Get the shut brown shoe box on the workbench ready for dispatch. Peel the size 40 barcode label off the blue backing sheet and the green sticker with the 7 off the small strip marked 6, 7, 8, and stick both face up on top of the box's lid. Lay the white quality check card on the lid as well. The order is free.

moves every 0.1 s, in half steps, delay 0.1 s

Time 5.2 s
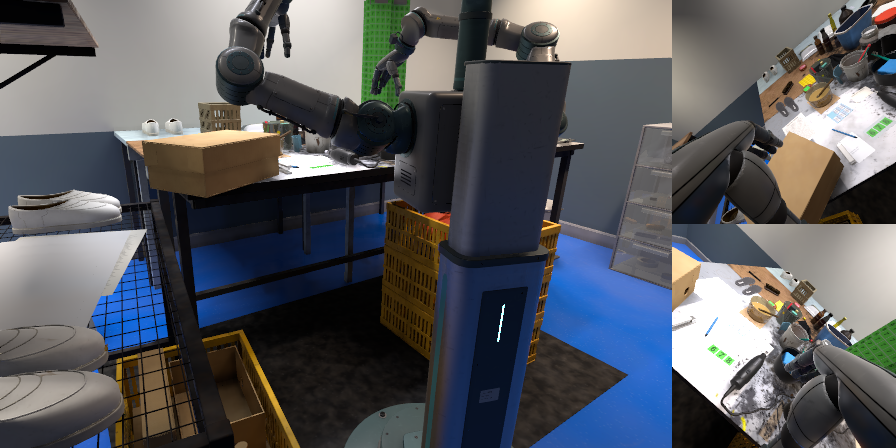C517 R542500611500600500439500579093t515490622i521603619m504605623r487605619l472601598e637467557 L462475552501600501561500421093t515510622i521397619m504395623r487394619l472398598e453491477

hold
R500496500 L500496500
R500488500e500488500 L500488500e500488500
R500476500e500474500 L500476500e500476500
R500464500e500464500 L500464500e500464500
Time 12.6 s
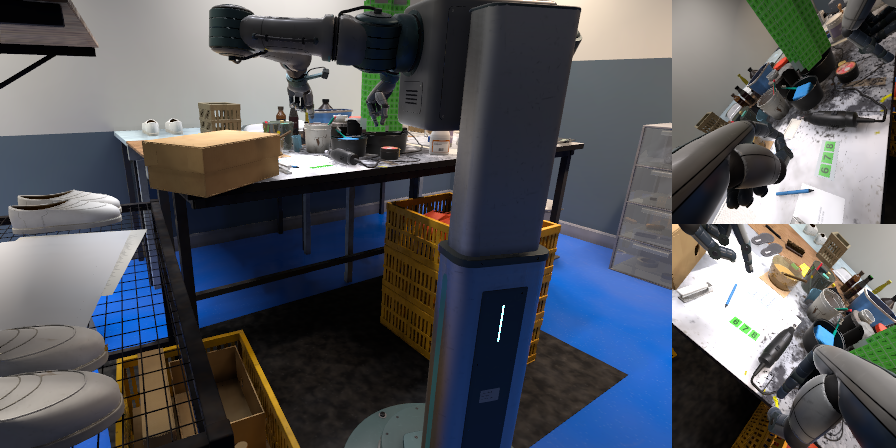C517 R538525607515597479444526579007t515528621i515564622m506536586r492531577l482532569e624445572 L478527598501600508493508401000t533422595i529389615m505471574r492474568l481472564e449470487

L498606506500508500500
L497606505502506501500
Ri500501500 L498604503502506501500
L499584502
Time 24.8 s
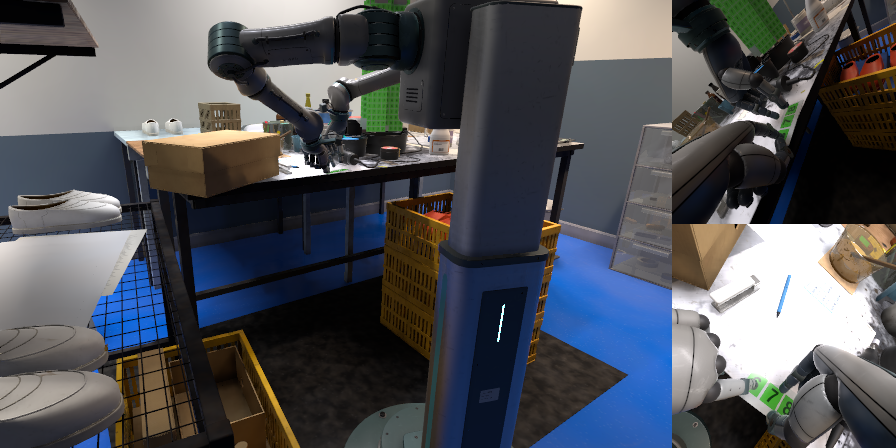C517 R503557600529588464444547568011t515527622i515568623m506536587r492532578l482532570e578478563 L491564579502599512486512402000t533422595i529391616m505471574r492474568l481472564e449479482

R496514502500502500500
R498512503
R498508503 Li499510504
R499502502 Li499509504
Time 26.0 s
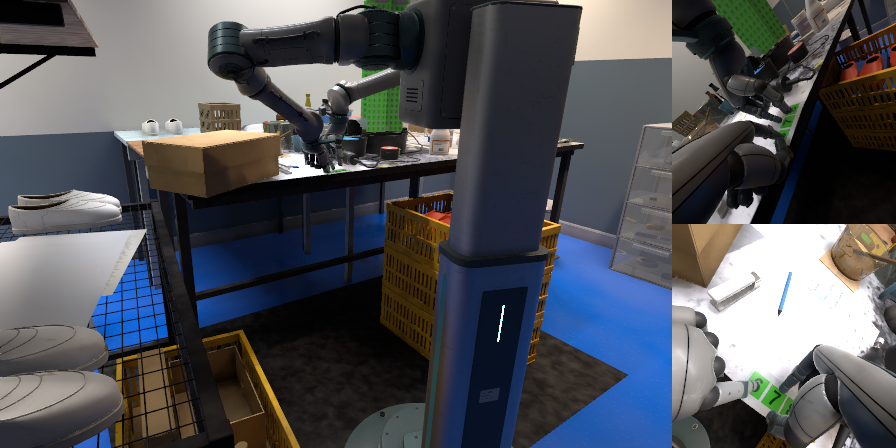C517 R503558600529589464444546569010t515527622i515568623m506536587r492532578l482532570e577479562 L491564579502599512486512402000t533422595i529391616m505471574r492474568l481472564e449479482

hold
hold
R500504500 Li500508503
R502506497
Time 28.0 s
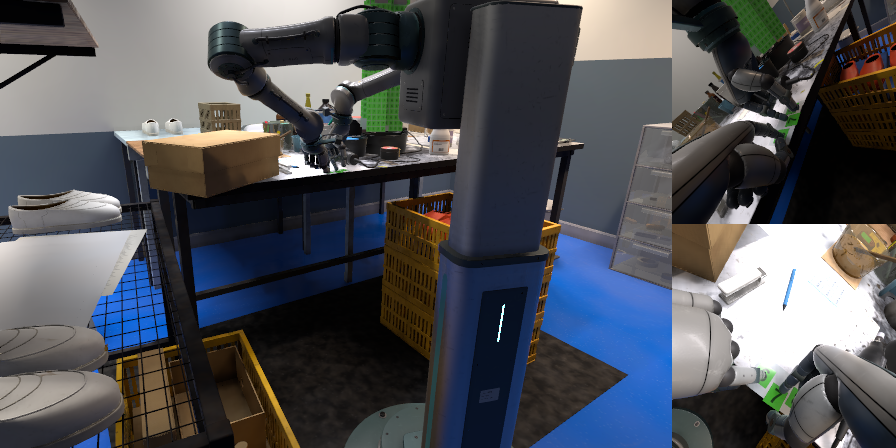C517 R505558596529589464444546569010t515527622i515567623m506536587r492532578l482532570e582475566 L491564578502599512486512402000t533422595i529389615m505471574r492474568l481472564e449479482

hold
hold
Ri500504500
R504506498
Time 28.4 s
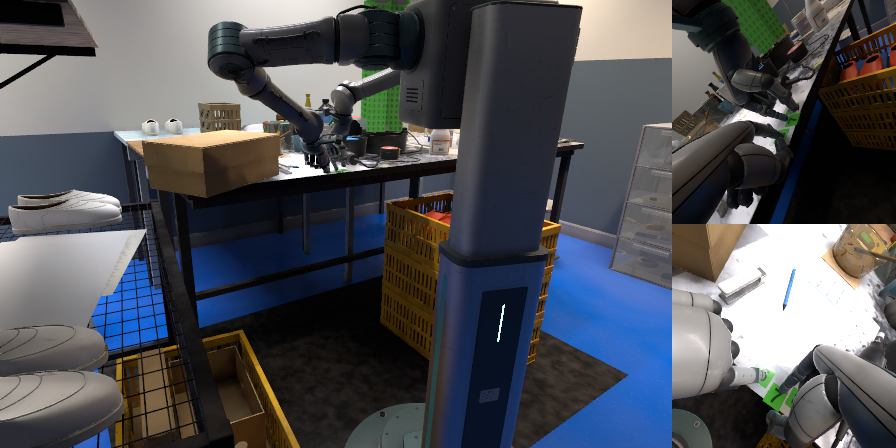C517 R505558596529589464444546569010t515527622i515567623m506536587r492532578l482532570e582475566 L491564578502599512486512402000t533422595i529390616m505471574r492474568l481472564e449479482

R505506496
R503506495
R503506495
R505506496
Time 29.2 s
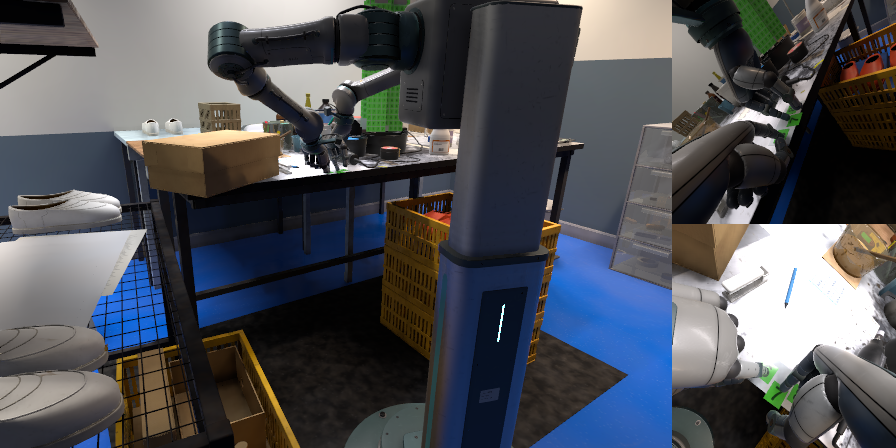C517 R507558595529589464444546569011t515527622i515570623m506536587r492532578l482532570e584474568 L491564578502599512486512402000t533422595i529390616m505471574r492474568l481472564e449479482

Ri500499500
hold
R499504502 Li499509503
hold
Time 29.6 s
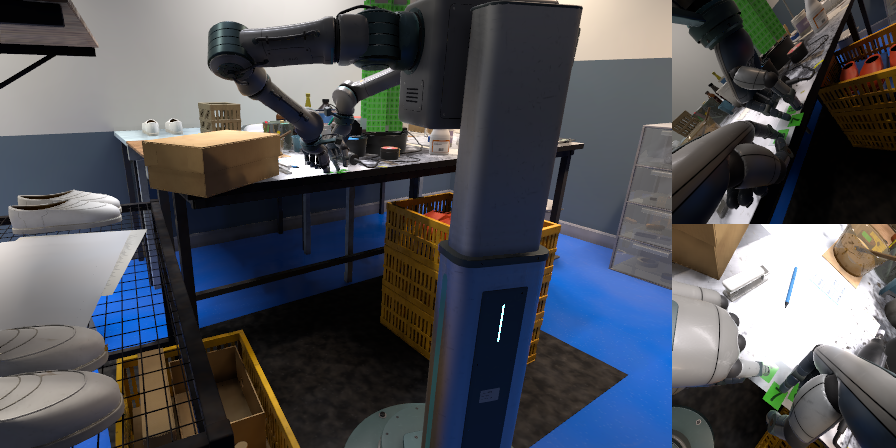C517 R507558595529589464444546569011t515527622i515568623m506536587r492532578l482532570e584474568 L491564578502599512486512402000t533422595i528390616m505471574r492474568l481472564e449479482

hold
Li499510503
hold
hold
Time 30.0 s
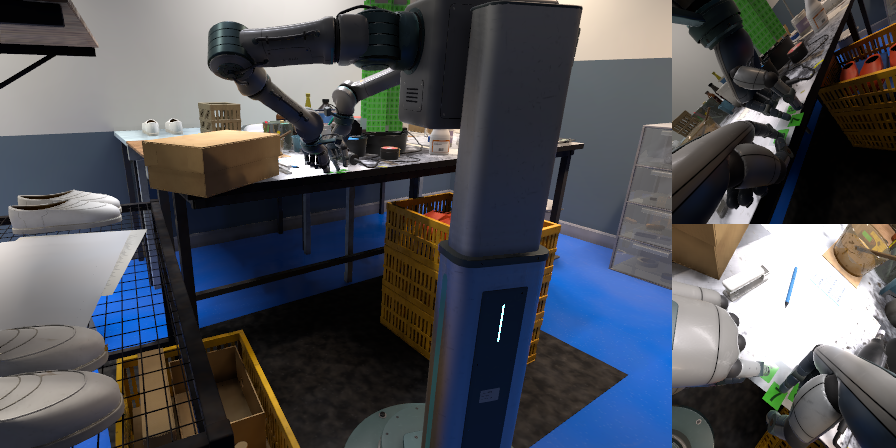C517 R507558595529589464444546569011t515527622i515568623m506536587r492532578l482532570e584474568 L491564579502599512486512402000t533422595i529390615m505471574r492474568l481472564e449479482

hold
Li499511504
hold
hold
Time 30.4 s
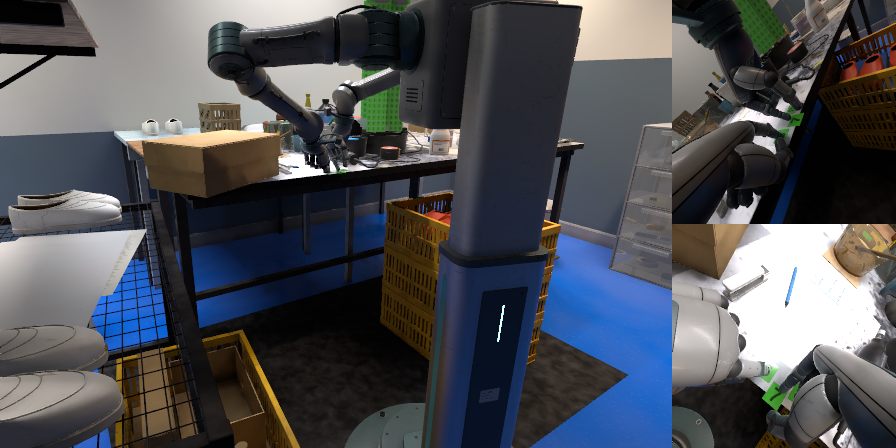C517 R507558595529589464444546569011t515527622i515568623m506536587r492532578l482532570e584474568 L491564579502599512486512402000t533422595i529390615m505471574r492474568l481472564e449479482

hold
Li499510504
hold
hold
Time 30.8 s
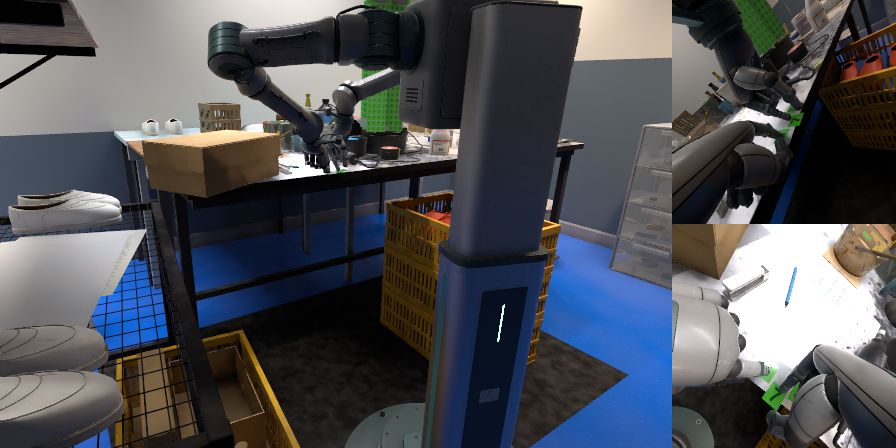C517 R507558595529589464444546569010t515527622i515568623m506536587r492532578l482532570e584474568 L491564579502599512486512402000t533422595i529390616m505471574r492474568l481472564e449479482

hold
Ri500501499
hold
hold
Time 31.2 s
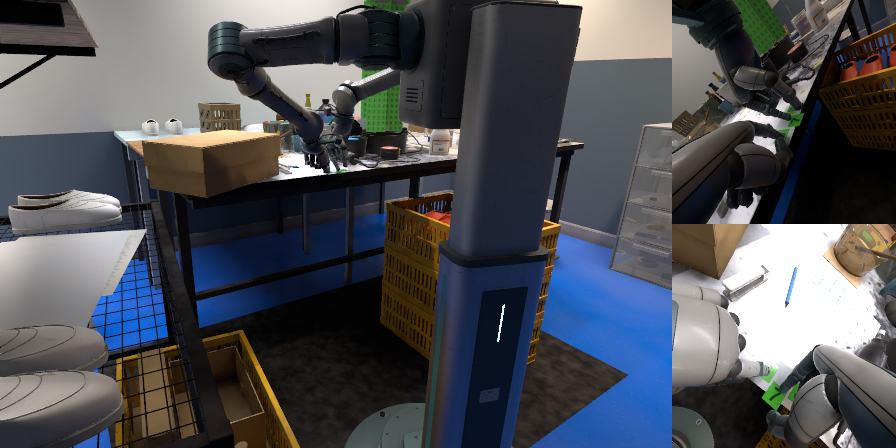C517 R507558595529589464444546569010t515527622i515568622m506536587r492532578l482532570e584474568 L491564579502599512486512402000t533422595i529390616m505471574r492474568l481472564e449479482

Ri500501500
hold
Li499510503
Ri500501501
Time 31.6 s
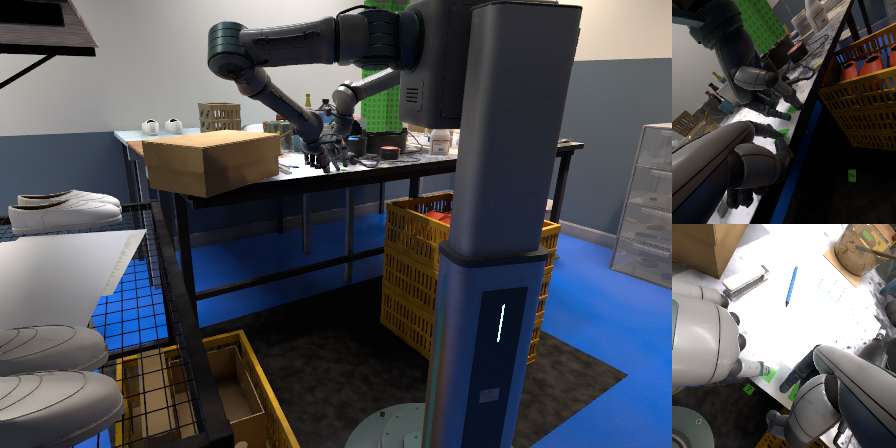C517 R507558595529589464444546569011t515527622i515568622m506536587r492532578l482532570e584474568 L491564579502599512486512402000t533422595i529390616m505471574r492474568l481472564e449479482

hold
hold
Li499511504
hold
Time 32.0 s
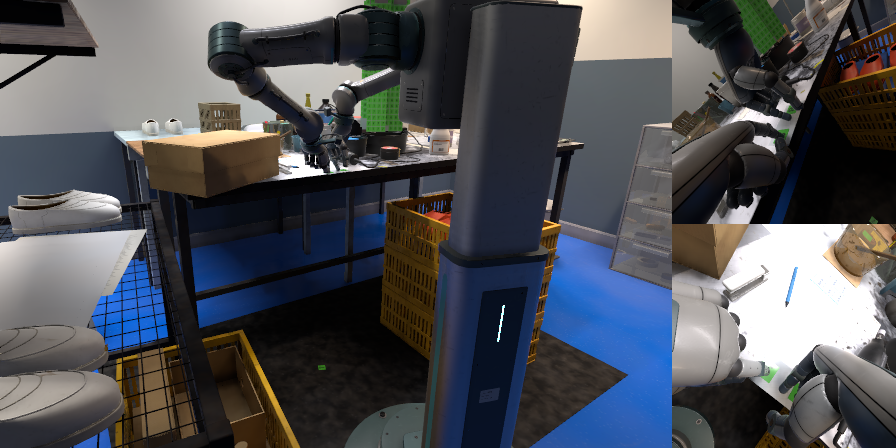C517 R507558595529589464444546569010t515527622i515567623m506536587r492532578l482532570e584474568 L491564579502599512486512402000t533422595i529390615m505471574r492474568l481472564e449479482

R499502502
R500490503503500502500
R502474504507500505500 Li499510504
R510458503515500510500
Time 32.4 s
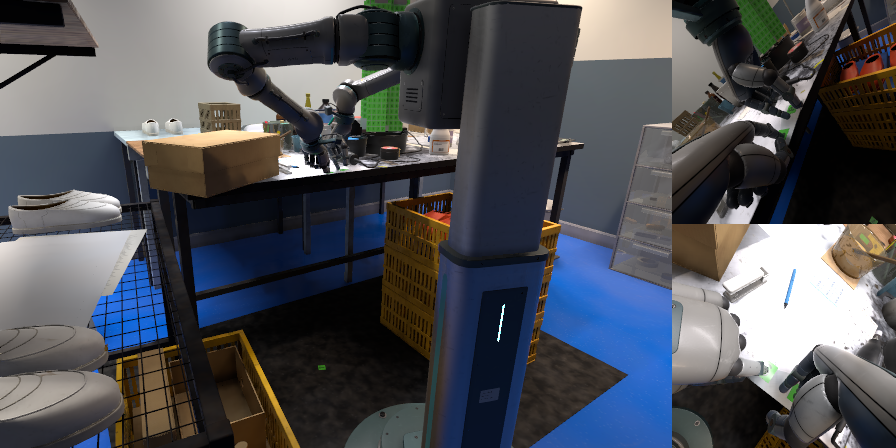C517 R507556595527590466443544570011t515527622i515568623m506536587r492532578l482532570e586471569 L491564579502599512486512402000t533422595i529390616m505471574r492474568l481472564e449479482

R517450500523500516500
R517458500520500517500
R513470499515500513500 Li498510503
R506486499
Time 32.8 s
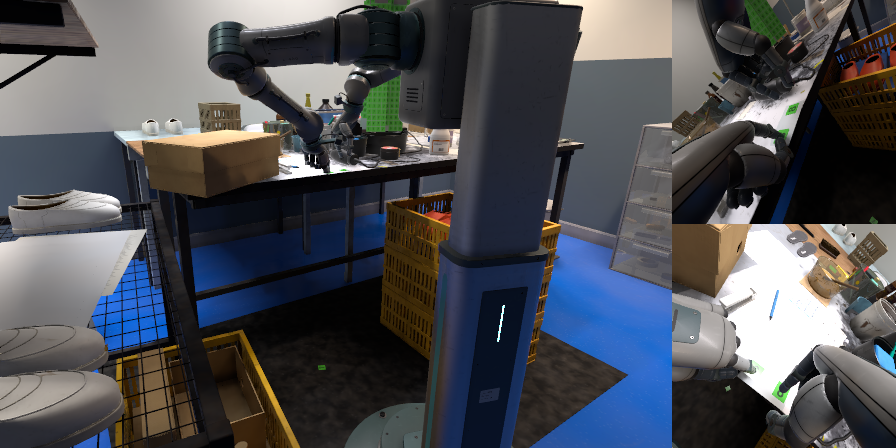C517 R510547595517597480439526575011t515527622i515569623m506536587r492532578l482532570e597459572 L491564579502599512486512402000t533422595i529390616m505471574r492474568l481472564e449479482

hold
R498502503
Li499511504
hold
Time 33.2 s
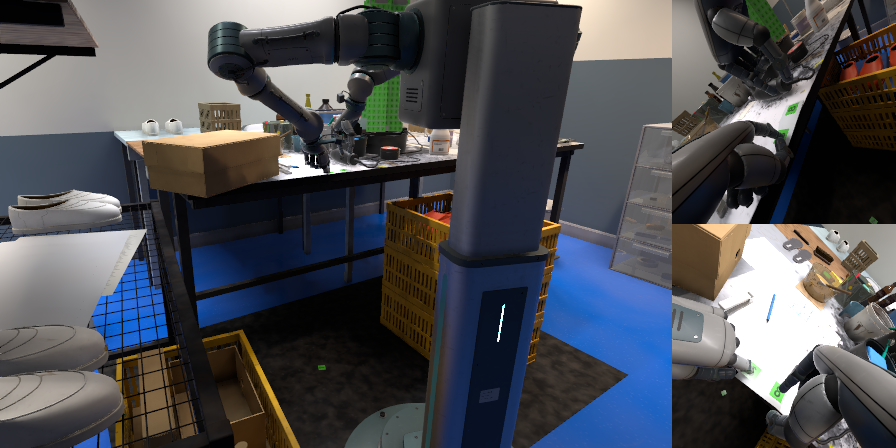C517 R511546595516597481439525575011t515527622i515569623m506536587r492532578l482532570e597458572 L491564579502599512486512402000t533422595i529390615m505471574r492474568l481472564e449479482

hold
Rt500495501i500507500m500503506
Rt499483502i503519500m499518523 Li499510504
Rt500473502i506529498m499540534
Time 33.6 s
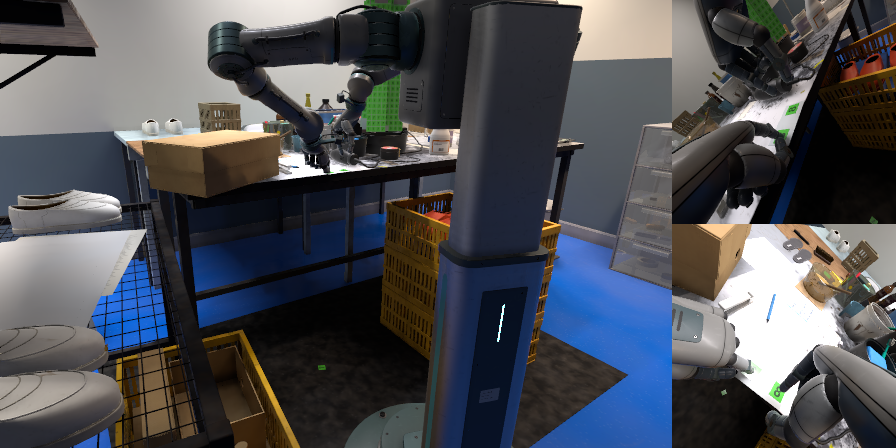C517 R511546595516597481439525575021t515522623i516575623m506540595r492532578l482532570e597458572 L491564579502599512486512402000t533422595i529390616m505471574r492474568l481472564e449479482

Rt500471500i506526497m500559529
Rt501480498i506518496m501546514
Rt500487497m501529502
Rt500494498m501515499
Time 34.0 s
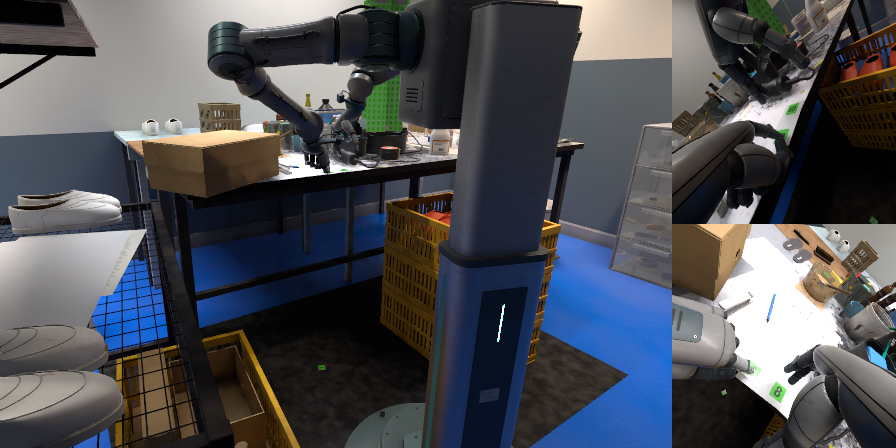C517 R511546595516597481439525575088t515495623i522601620m506594624r492532578l482532570e597458572 L491564579502599512486512402000t533422595i529390616m505471574r492474568l481472564e449479482

hold
hold
hold
Li499510503
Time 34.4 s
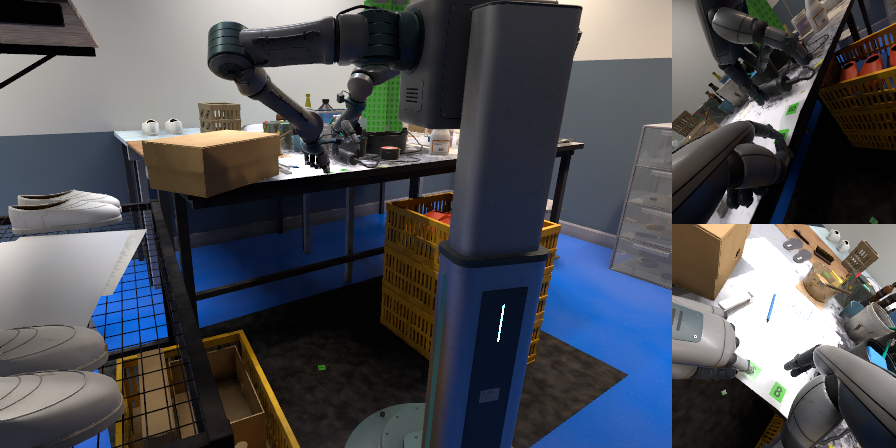C517 R511546595516597481439525575093t515490622i524603619m506605623r492532578l482532570e597458572 L491564579502599512486512402000t533422595i529390616m505471574r492474568l481472564e449479482

hold
hold
hold
hold
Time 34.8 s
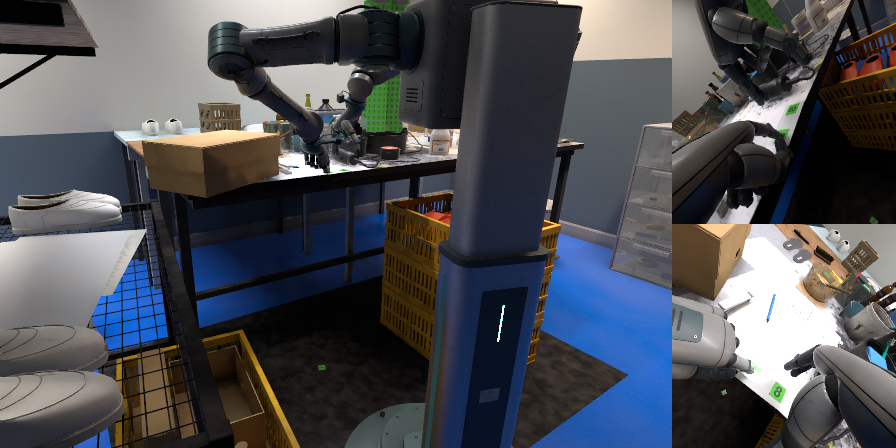C517 R511546595516597481439525575093t515490622i524603619m506605623r492532578l482532570e597458572 L491564579502599512486512402000t533422595i529390615m505471574r492474568l481472564e449479482

hold
R517500497503498502500 L497496498
R537500492507494505500 L499478494492498501500
R559498486507492507500 L505472486490490503500
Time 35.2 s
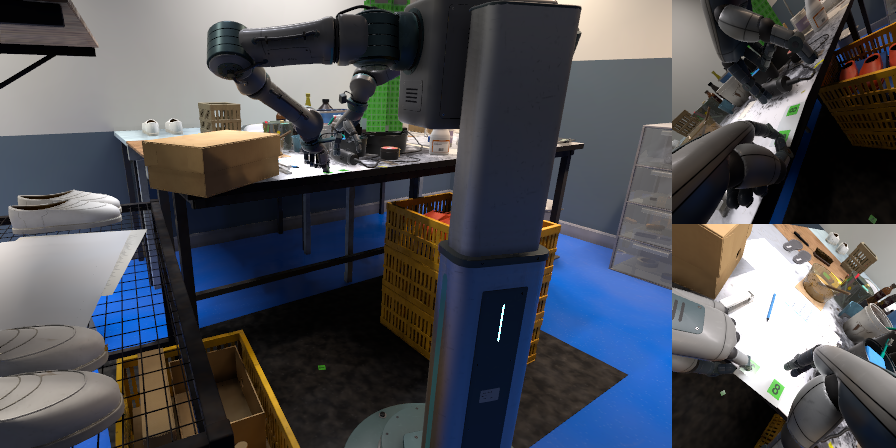C517 R513546595515597483438523575093t515490622i524603619m506605623r492532578l482532570e599457573 L491563578502599510487511401000t533422595i528395617m505471574r492474568l481472564e449479481

R577496478509490509500 L511474474489480502500i501499500
R585496477509490509500 L517490466487474501500i501493498
R581498476509490509500 L518506464487472501500i501491497
R564500482507492507500 L523528465490470500500
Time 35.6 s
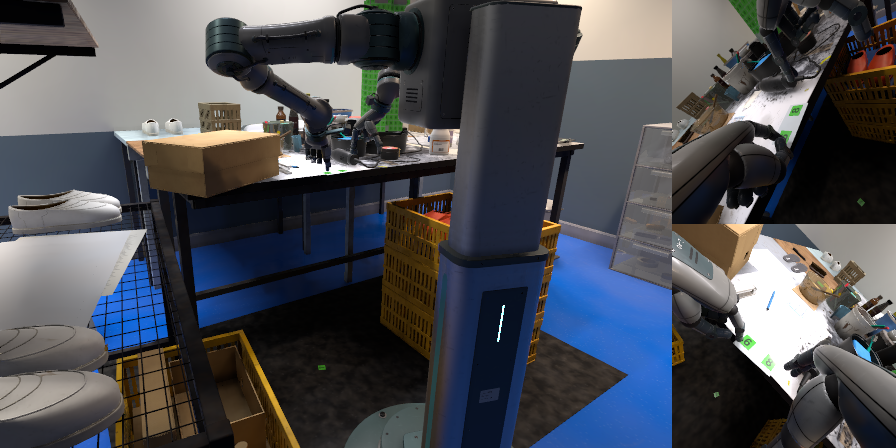C517 R531545590509599491431512571093t515490622i524603619m506605623r492532578l482532570e619449574 L494560571500600501505501400000t533422595i529393617m505471574r492474568l481472564e449478479

R544500490505494503500 L526542467493470500500
R523500495502496501500 L524542473494474501500
R507502497 L518534481496482499500
R500502500 L510520490497490500500
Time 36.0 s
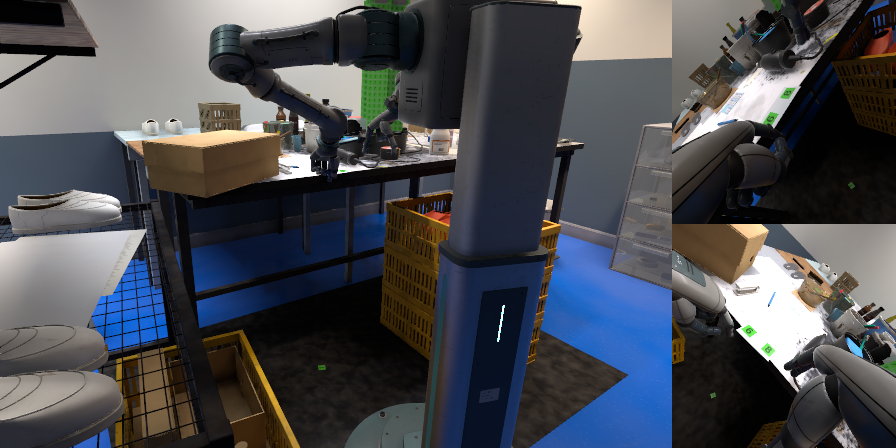C517 R537545588507600494428509569093t515490622i524603619m506605623r492532578l482532570e626447574 L499567565500600497522497402000t533422595i529390616m505471574r492474568l481472564e449480483

hold
R500500500 L500502500500500500500
L500500500
hold
hold
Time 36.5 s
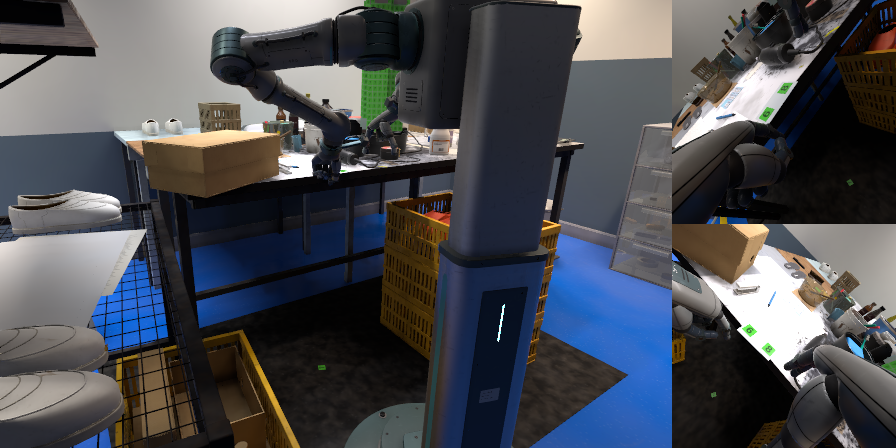C517 R537545588507600493428510569093t515490622i524603619m506605623r492532578l482532570e626448574 L499569564500600497525497403000t533422595i529390616m505471574r492474568l481472564e449481486

hold
hold
R500500497
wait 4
R502506501503502500500
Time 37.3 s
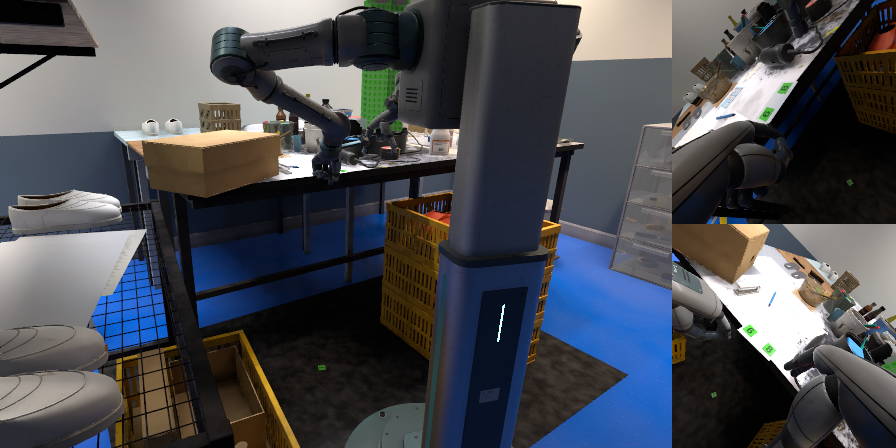C517 R537545588507600494428510569093t515490622i524603619m506605623r492532578l482532570e626447574 L499569564500600497525497403000t533422595i529390616m505471574r492474568l481472564e449481486

R505518503506502499500e487500501
R507530505507502500500e478498499
R505538506510504500500e470500501
R508544506513504499500e461502499
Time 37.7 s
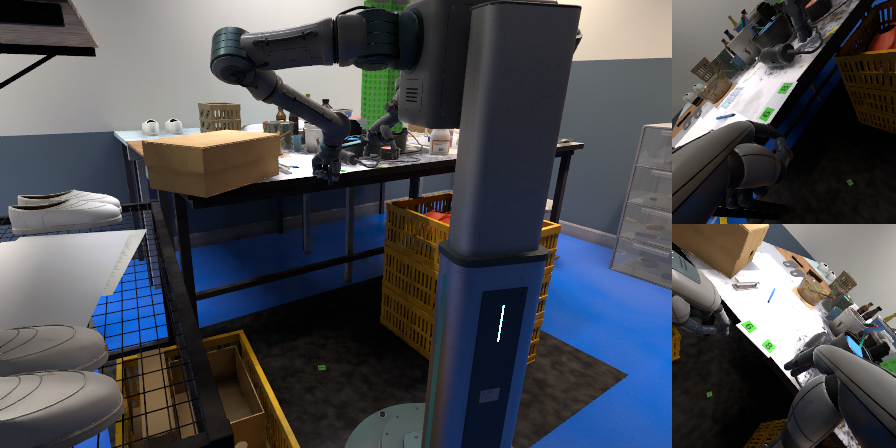C517 R538550589507600498429507570093t515490622i524603619m506605623r492532578l482532570e622447574 L499569564500600497525497403000t533422595i529390616m505471574r492474568l481472564e449481486

R509550504513502502500e460500498
R510554503514498505500e452502495
R513556499514494508500e446502493
R515554493511492508500e444502492
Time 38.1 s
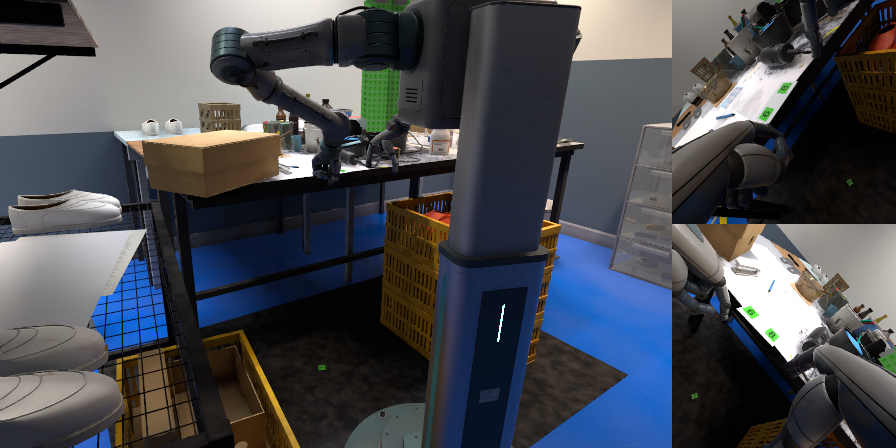C517 R541561590505600508429498571093t515490622i524603619m506605623r492532578l482532570e611448573 L499569564500600497525497403000t533422595i529390616m505471574r492474568l481472564e449481485

R518552486507488507500e444504490
R520548482501486506500e448504487
R523546477497484505500e449504486
R526542477494484505500e450504484
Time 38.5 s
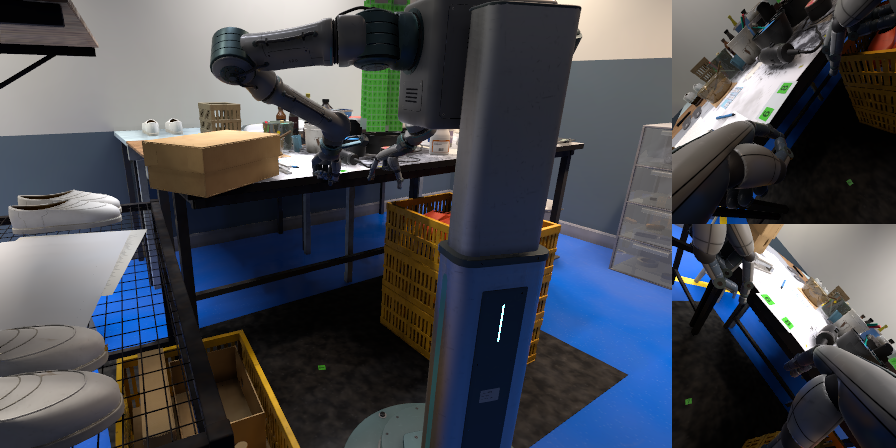C517 R545572587499599512423492564093t515490622i524603619m506605623r492532578l482532570e600448570 L499569564500600497525497403000t533422595i529390616m505471574r492474568l481472564e449481486

R530538475492484501500e457502484
R532530476490486497500e460506484
R531524480488488496500e464504485
R525518486491492496500e476502488
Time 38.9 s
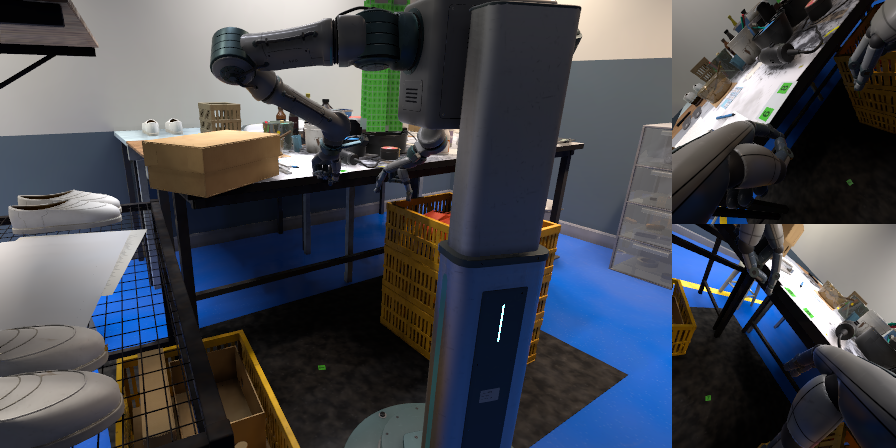C517 R550579582498600506417495556093t515490622i524603619m506605623r492532578l482532570e593449568 L499569564500600497525497403000t533422595i529390616m505471574r492474568l481472564e449481486

R520514489492494497500e486502492
R512506494e489502495
R504502498
hold
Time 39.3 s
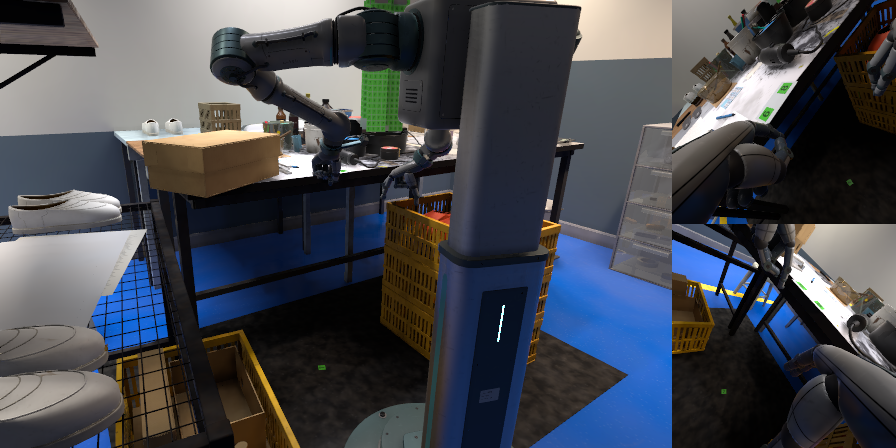C517 R555582580500600500414499551093t515490622i524603619m506605623r492532578l482532570e589450566 L499569564500600497525497403000t533422595i529390616m505471574r492474568l481472564e449481485

hold
hold
L500502500
R500506500e500506500 L500506500e500508497
R500516500e500514500 L500514500e500518497
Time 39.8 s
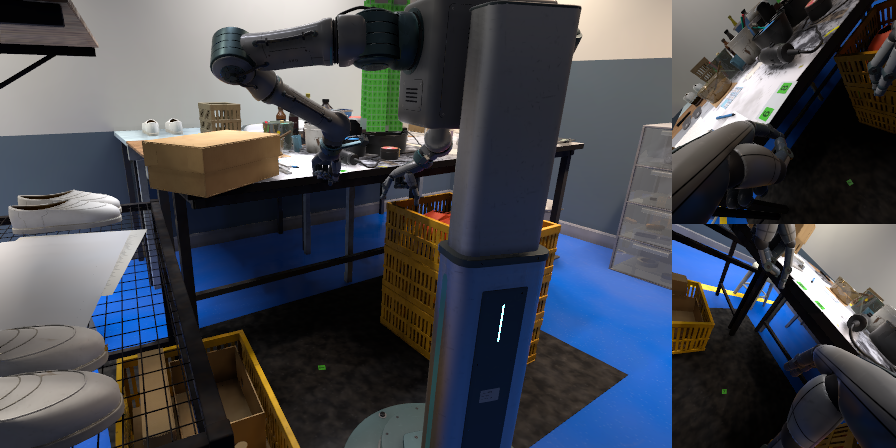C517 R555583579500600500414500552093t515490622i524603619m506605623r492532578l482532570e588451566 L499570564500600497525497403000t533422595i529390616m505471574r492474568l481472564e449482486

R500524500e500524500 L500524500e500524497
R500530500e500528500 L500530500e500530500
R500538500e500536500 L500538500e500536500
R500546500e499544502 L500546500e500540503
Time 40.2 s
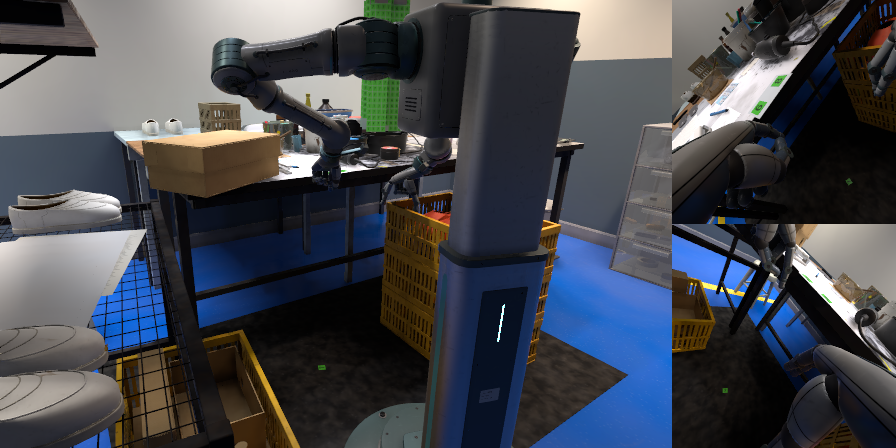C517 R555588579500600500414500552093t515490622i524603619m506605623r492532578l482532570e588455566 L499575564500600497525497403000t533422595i529390616m505471574r492474568l481472564e449486485

R500546500e499546502 L500548500e500540503
R500542500e500540500 L500542500e500538503
R500544500e500542500 L500542500e500542500
R500542500e500540500 L500540500e501542498
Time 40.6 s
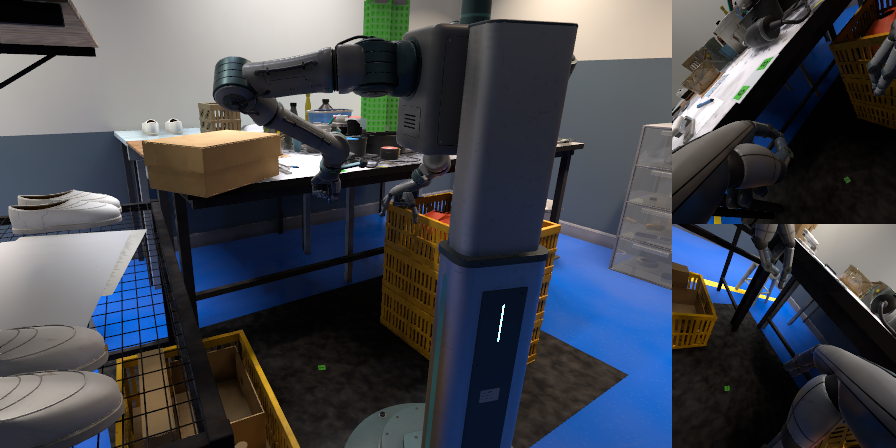C517 R555599579500600500414500552093t515490622i524603619m506605623r492532578l482532570e588467566 L499586564500600497525497403000t533422595i529390616m505471574r492474568l481472564e449497486

R500538500e500536500 L500538500e501538498
R500534500e498534499 L500534500e500534500
R500534500e500534497 L500536500e500536500
R500538500e501538498 L500538500e500540500
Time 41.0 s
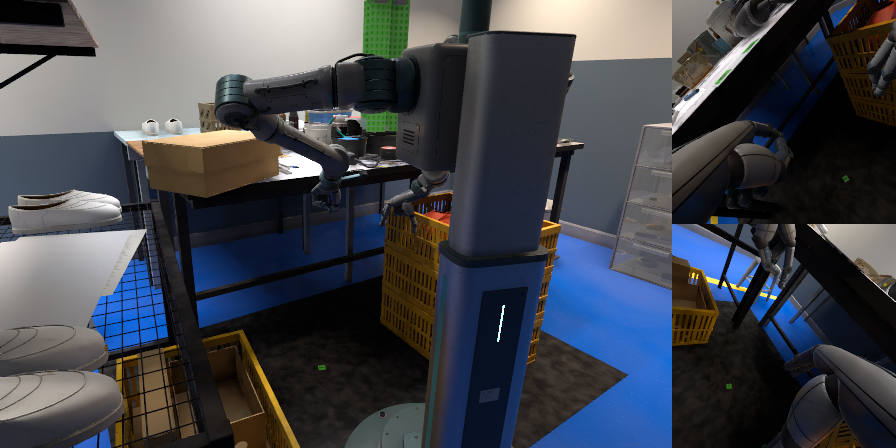C517 R555607580500600500414500552093t515490622i524603619m506605623r492532578l482532570e588475566 L499595564500600497525497403000t533422595i529390616m505471574r492474568l481472564e449506486

R500544500e500542500 L500542500e500544500
R500544500e500544500 L499544502e500542500
R500546500e500546500 L500546500e500544500
R500542500e500540500 L500540500e500544497
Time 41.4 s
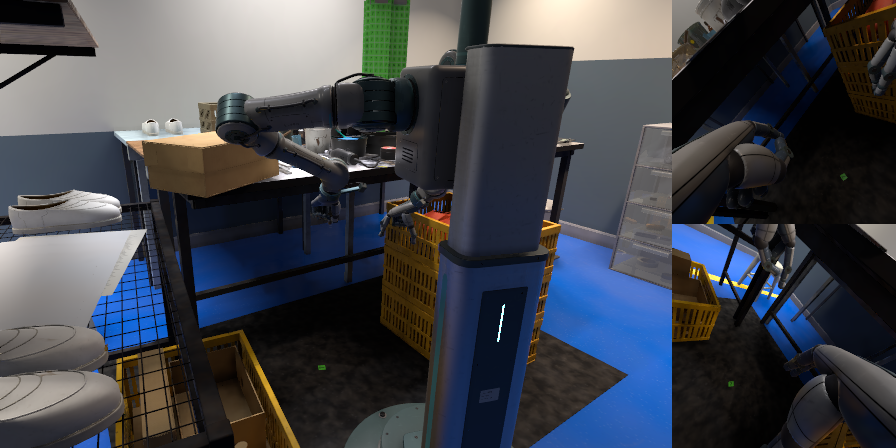C517 R555617580500600500414500552093t515490622i524603619m506605623r492532578l482532570e588485566 L499604564500600497525497403000t533422595i529390616m505471574r492474568l481472564e449515486

R500542500e500540500 L500542500e500542500
R500540500e500540500 L500540500e500540500
R500542500e500542500 L500542500e500542500
R500540500e500538500 L500540500e500542500
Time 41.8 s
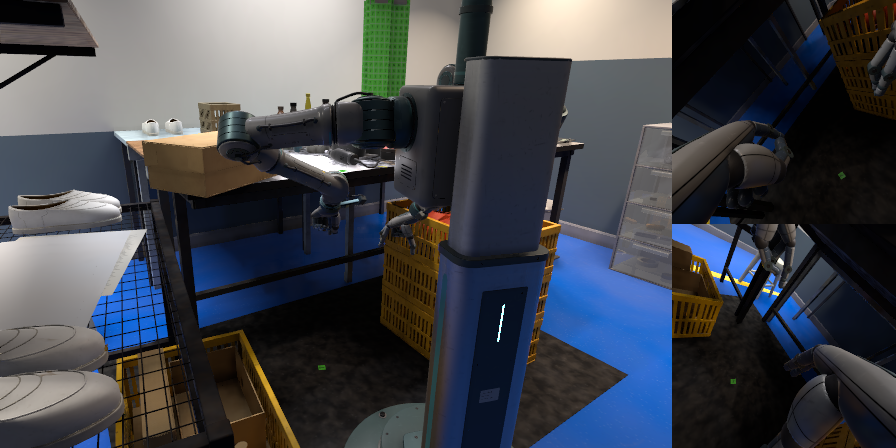C517 R555627580500600500414500552093t515490622i524603619m506605623r492532578l482532570e588494566 L499613564500600497525497403000t533422595i529390616m505471574r492474568l481472564e449524486

R500540500e500540500 L500542500e500542500
R500540500e500538500 L500540500e500540500
R500540500e500538500 L500540500e500538500
R500538500e500536500 L500538500e500538500
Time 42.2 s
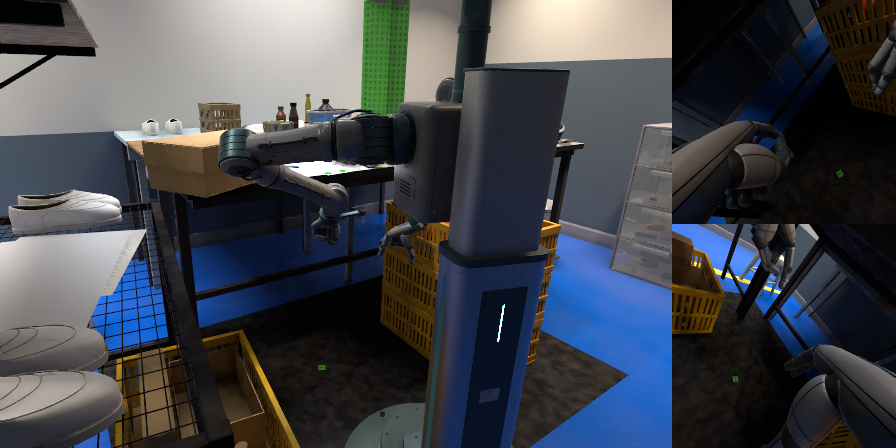C517 R555634580500600500414500552093t515490622i524603619m506605623r492532578l482532570e588501566 L499621564500600497525497403000t533422595i529390616m505471574r492474568l481472564e449531486

R500536500e500536500 L500536500e500538500
R500536500e500536500 L500536500e500538500
R500536500e500536500 L500536500e500536500
R500536500e500534500 L500536500e500536500
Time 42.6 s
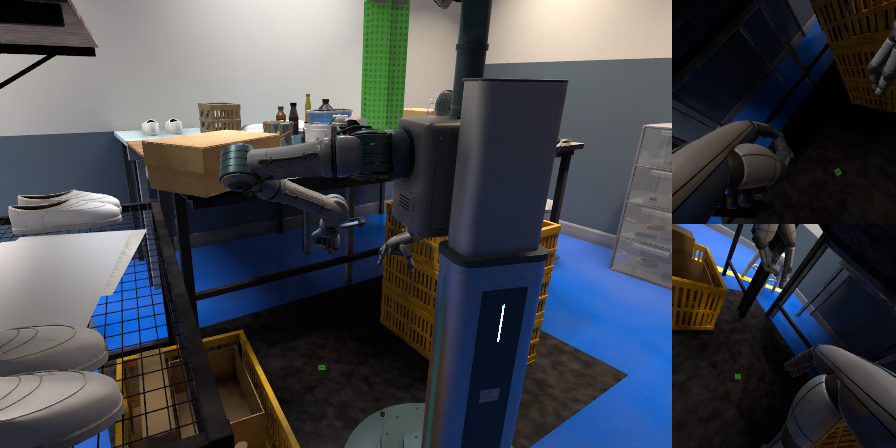C517 R555643580500600500414500552093t515490622i524603619m506605623r492532578l482532570e588511566 L499630564500600497525497403000t533422595i529390616m505471574r492474568l481472564e449542486

R500536500e500536500 L500536500e500536500
R500538500e500536500 L500538500e500538500
R500538500e500538500 L500538500e500538500
R500536500e501536498 L500536500e500536500
